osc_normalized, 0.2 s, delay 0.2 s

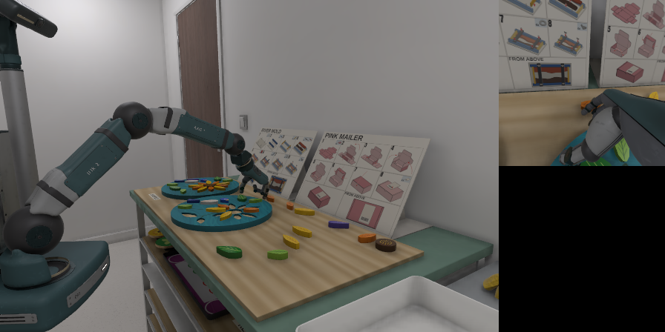R 557 509 41, -24 46 -85, 96 -2 -28, 50, tips 15 2 125, 15 91 126, 6 44 74. Base. Camera 551 -696 362, -1 98 -17, 100 0 -3

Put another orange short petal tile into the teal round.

[0.095, 0.011, 0.001, -0.004, 0.003, -0.017, -0.04, 0.000, 0.000, 0.000, 0.000, 0.000, 0.000, 0.000, 0.000, 0.000, 0.000, 0.000, 0.000]
